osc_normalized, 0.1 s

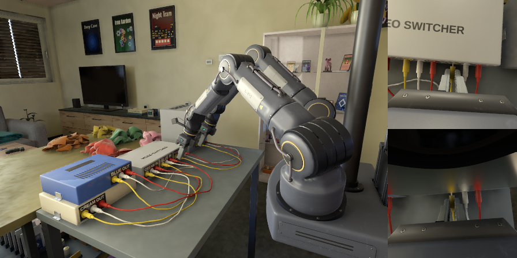R 602 -324 803, 40 0 -91, 0 -100 0, 11. L 603 -112 803, 40 0 -92, 0 -100 0, 11. Base. Camera 66 745 1180, 46 -85 -24, -88 -47 -2

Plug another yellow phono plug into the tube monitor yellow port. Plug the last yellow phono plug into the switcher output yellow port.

[0.000, 0.000, 0.000, 0.000, 0.000, 0.000, 1.00, 0.000, 0.000, 0.000, 0.000, 0.000, 0.000, 1.00, 0.000, 0.000, 0.000]
